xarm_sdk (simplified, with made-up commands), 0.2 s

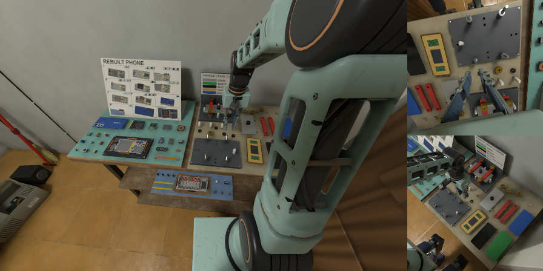R 467 14 91, 0 1 -100, 0 100 1, 25. Base. Head 0 49. Camera -2 135 559, 66 0 -75, 0 -100 0
arm.set_servo_cartesian([467.1, 14.0, 91.5, 179.7, 0.1, 179.9])
arm.set_gripper_position(152)
base.move(0.0, 0.0, 0.0)
head.move(0.0, 48.9)

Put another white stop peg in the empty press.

arm.set_servo_cartesian([516.1, 26.0, 83.5, 179.7, 0.2, 179.9])
base.move(-0.1, 0.2, 0.0)
